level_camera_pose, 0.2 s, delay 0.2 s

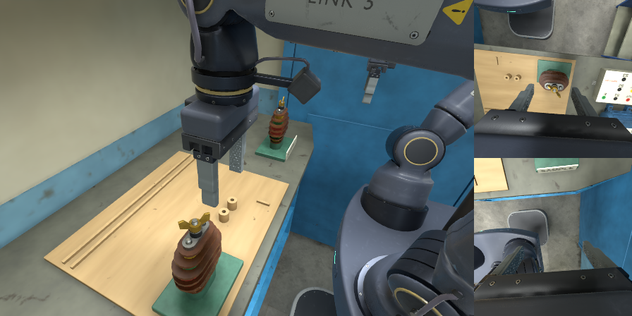R 394 246 723, 0 100 0, 42 0 91, 110. L -13 219 272, -1 100 0, -41 0 -91, 70. Base. Camera 534, 1 56 83, 100 -2 0
R599561431500600500542500591110 L497555318499600500459500409070 B500500500

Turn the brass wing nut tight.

L506551315500600500459500409070
